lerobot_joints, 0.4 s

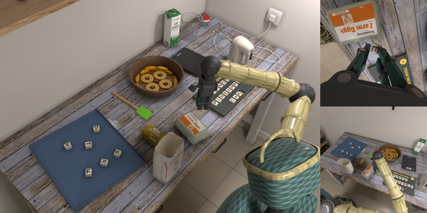R joints 106 91 98 125 -76 -109 -1, 478 -498 122, 0 1 -100, 62 -78 -1, 27. Torso joints 486. Base. Camera 147 506 1217, 33 -59 -74, -85 -52 4
{"j1.pos": 106.0, "j2.pos": 90.7, "j3.pos": 97.7, "j4.pos": 125.4, "j5.pos": -75.5, "j6.pos": -109.1, "j7.pos": -1.1, "grip.pos": 24, "t1.pos": 485.6, "forward.pos": 0.0, "left.pos": 0.0, "turn_left.pos": 0.0}

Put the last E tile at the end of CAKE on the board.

{"j1.pos": 106.6, "j2.pos": 99.0, "j3.pos": 97.8, "j4.pos": 121.1, "j5.pos": -78.9, "j6.pos": -112.0, "j7.pos": -25.9, "grip.pos": 0, "t1.pos": 488.5, "forward.pos": 0.0, "left.pos": 0.0, "turn_left.pos": 0.0}
